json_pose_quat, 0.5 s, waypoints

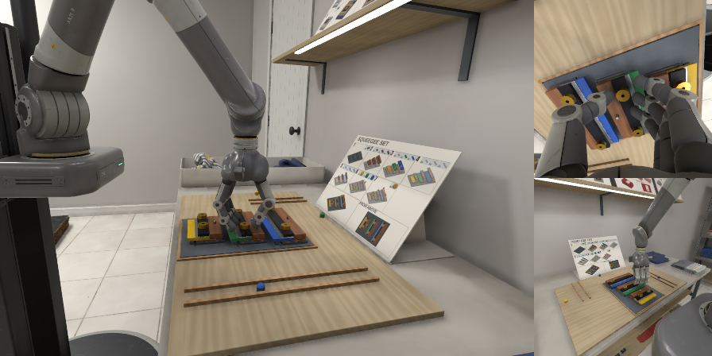R 511 -99 73, 1 0 -100, -96 28 -1, 31, tips 0 -29 176, 30 26 178, 0 26 178, -30 26 178. Base. Camera 449 -776 341, 16 96 -23, 99 -16 4
{"arm": {"position": [0.511, -0.099, 0.073], "rotation": [0.003, -0.599, 0.801, -0.002], "gripper": 0.031, "thumb": [0.000, -0.029, 0.176], "index": [0.030, 0.026, 0.178], "middle": [0.000, 0.026, 0.178], "ring": [-0.030, 0.026, 0.178]}, "base": [0.000, 0.000, 0.000]}

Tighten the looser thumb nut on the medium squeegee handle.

{"arm": {"position": [0.511, -0.099, 0.071], "rotation": [0.004, -0.598, 0.801, -0.002], "gripper": 0.022, "thumb": [0.000, -0.024, 0.176], "index": [0.030, 0.021, 0.178], "middle": [0.000, 0.021, 0.178], "ring": [-0.030, 0.021, 0.178]}}
